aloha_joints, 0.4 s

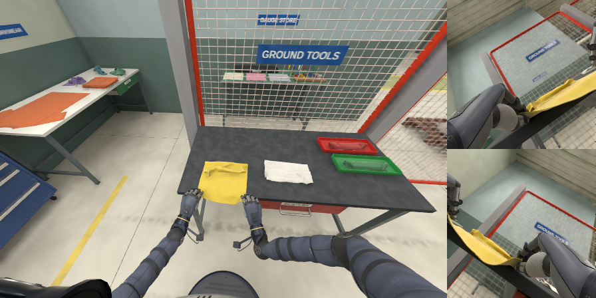R joints 36 22 -113 68 -76 -83 142, 494 -64 870, 86 25 -44, 42 12 90, 0, tips 15 39 126, 21 54 126, 4 51 127, -13 47 122, -27 49 109. L joints -8 14 -20 72 16 39 -4, 503 158 871, 86 -21 -47, -46 11 -88, 0, tips 15 -35 126, 22 -49 125, 4 -50 127, -12 -47 121, -28 -49 109. Torso joints 864. Base. Head 5 45. Camera 131 7 1578, 70 6 -71, 9 -100 0
[-0.142, 0.237, -0.356, 1.259, 0.280, 0.678, -0.070, 0.00, 0.015, -0.035, 0.126, 0.022, -0.049, 0.125, 0.004, -0.050, 0.127, -0.012, -0.047, 0.121, -0.028, -0.049, 0.109, 0.621, 0.378, -1.969, 1.188, -1.329, -1.443, 2.484, 0.00, 0.015, 0.039, 0.126, 0.021, 0.054, 0.126, 0.004, 0.051, 0.127, -0.013, 0.047, 0.122, -0.027, 0.049, 0.109, 0.864, 0.000, 0.000, 0.000, 0.086, 0.786]

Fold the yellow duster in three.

[-0.146, 0.238, -0.354, 1.267, 0.280, 0.673, -0.072, 0.00, 0.020, -0.076, 0.106, 0.018, -0.028, 0.115, 0.005, -0.038, 0.120, -0.012, -0.047, 0.121, -0.028, -0.049, 0.109, 0.624, 0.384, -1.968, 1.201, -1.326, -1.440, 2.476, 0.00, 0.017, 0.063, 0.116, 0.020, 0.041, 0.122, 0.004, 0.042, 0.123, -0.013, 0.048, 0.122, -0.028, 0.049, 0.109, 0.864, 0.000, 0.000, 0.000, 0.086, 0.786]
